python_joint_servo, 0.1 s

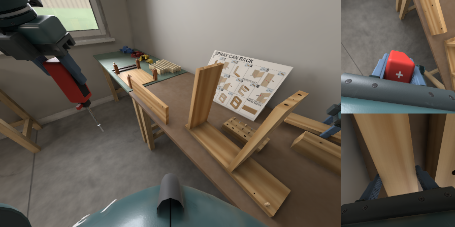R joints 84 67 -84 37 87 -86 103, 440 -688 70, 2 -5 -100, -72 69 -5, 75. L joints 142 59 -105 114 -66 97 -126, 386 252 334, 26 -1 -96, 0 -100 1, 42. Torso joints 307. Base. Head 0 42. Camera 113 0 461, 74 0 -67, 0 -100 0
right.servo_j([1.462, 1.175, -1.472, 0.645, 1.511, -1.492, 1.805])
right.gripper.move(0.075)
left.servo_j([2.478, 1.026, -1.831, 1.990, -1.152, 1.702, -2.192])
left.gripper.move(0.042)
torso.move(0.307)
base.move(0.000, 0.000, 0.000)
head.move(-0.001, 0.734)

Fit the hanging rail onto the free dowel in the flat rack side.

right.servo_j([1.506, 1.302, -1.471, 0.974, 1.419, -1.483, 1.913])
right.gripper.move(0.065)
left.servo_j([2.479, 1.026, -1.830, 1.990, -1.151, 1.703, -2.192])
left.gripper.move(0.032)
